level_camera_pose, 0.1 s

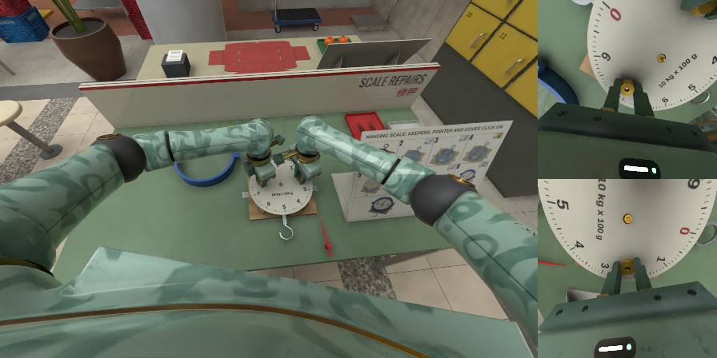R 106 566 357, -1 100 0, -50 0 87, 22. L -26 564 345, 1 100 0, 51 -1 -86, 22. Base. Head 9 58. Camera 633, 0 85 53, 100 0 0
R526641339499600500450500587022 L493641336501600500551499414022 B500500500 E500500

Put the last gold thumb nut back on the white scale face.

R527641339500600499501501600000 L493642337500600500500500400000
